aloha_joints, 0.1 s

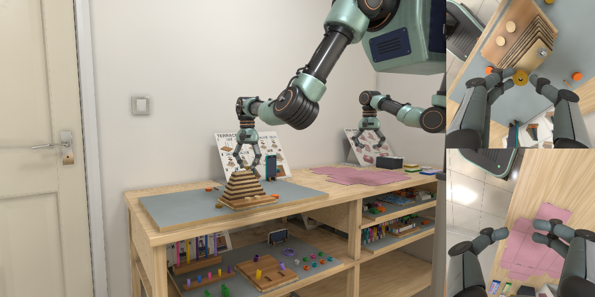R joints 4 -2 111 -2 -115 -31, 422 -229 192, 0 0 -100, 87 50 0, 35, tips 0 -26 130, 12 26 131, -12 25 131. L joints 5 29 96 29 -100 -131, 439 392 154, 0 0 -100, 69 72 0, 24, tips 0 23 145, 12 -18 147, -12 -18 147. Torso joints 870. Base. Camera -496 835 326, 93 -34 -10, -34 -94 -2
[0.079, 0.504, 1.676, 0.508, -1.744, -2.281, 0.19, 0.000, 0.023, 0.145, 0.012, -0.018, 0.147, -0.012, -0.018, 0.147, 0.066, -0.034, 1.938, -0.038, -2.003, -0.533, 0.27, 0.000, -0.026, 0.130, 0.012, 0.026, 0.131, -0.012, 0.025, 0.131, 0.870, 0.000, 0.000, 0.000]

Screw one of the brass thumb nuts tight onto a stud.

[0.080, 0.502, 1.675, 0.509, -1.745, -1.784, 0.26, 0.000, 0.025, 0.145, 0.012, -0.023, 0.147, -0.012, -0.025, 0.146, 0.066, -0.034, 1.937, -0.038, -2.003, -0.533, 0.27, 0.000, -0.026, 0.130, 0.012, 0.025, 0.131, -0.012, 0.025, 0.131, 0.870, 0.000, 0.000, 0.000]
